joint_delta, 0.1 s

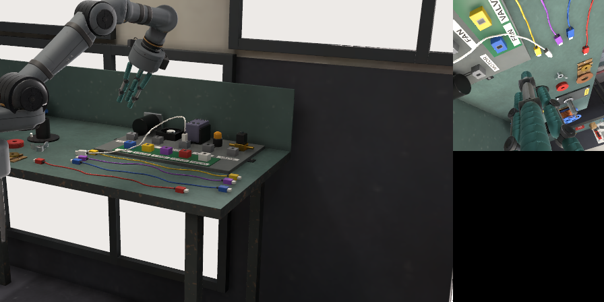R joints 32 -12 44 57 -7 107 14, 633 -98 190, 3 48 -88, -94 -28 -18, 27. Torso joints 746. Base. Camera -859 -1101 555, 88 38 -29, 41 -91 3

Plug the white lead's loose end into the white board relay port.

R485510526480485572538533
